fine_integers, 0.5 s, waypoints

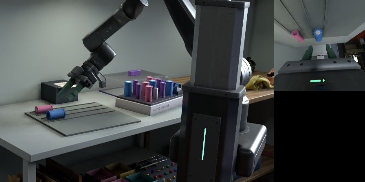R -10 581 91, -68 34 -65, -44 -90 0, 46. Base. Camera -1404 -274 514, 90 37 -23, 39 -92 6
-996,58073,9127,-26209,6075,12117,4621,0,0,0

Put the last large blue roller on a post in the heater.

-2875,59068,6801,-26088,6268,12171,4621,-26,-11,0
